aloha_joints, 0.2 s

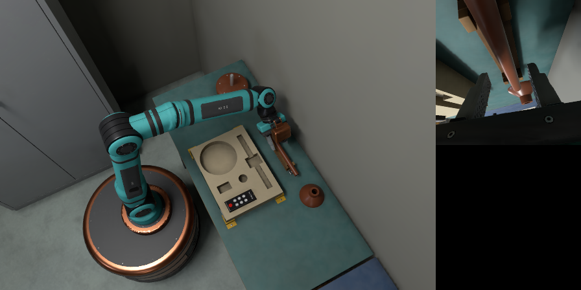R joints 0 5 105 -41 70 105, 710 -136 906, 8 -62 -78, 100 3 8, 50. Camera 276 -624 2209, 14 41 -90, 91 -42 -5
[-0.005, 0.089, 1.831, -0.724, 1.222, 1.838, 0.45]

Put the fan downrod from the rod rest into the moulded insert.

[0.012, 0.100, 1.854, -0.734, 1.186, 1.850, 0.45]
